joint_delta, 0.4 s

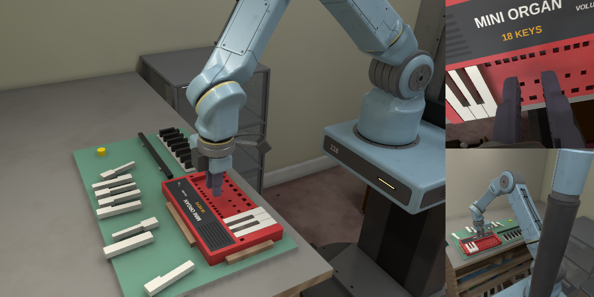R joints 3 43 16 97 -32 50 10, 593 71 77, 0 -3 -100, 2 -100 3, 18. Torso joints 524. Base. Camera 855 626 514, -39 -78 -49, -90 44 0

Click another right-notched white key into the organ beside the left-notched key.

R569562500357488586365500 B500500500
